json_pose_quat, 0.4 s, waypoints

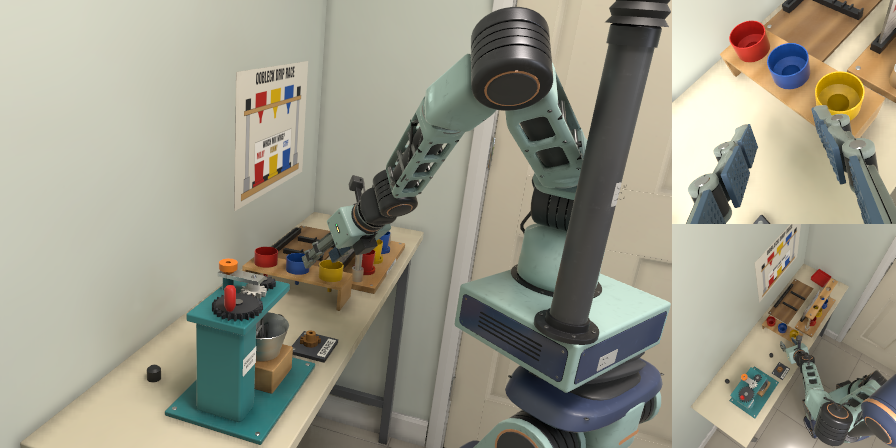R 428 204 137, 71 -3 -70, -3 -100 1, 54. Camera -479 879 621, 74 -57 -34, -59 -81 7
{"arm": {"position": [0.428, 0.204, 0.137], "rotation": [0.009, 0.922, -0.013, 0.386], "gripper": 0.054}}

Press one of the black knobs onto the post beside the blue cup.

{"arm": {"position": [0.404, 0.285, 0.066], "rotation": [-0.044, 0.917, 0.118, 0.379]}}
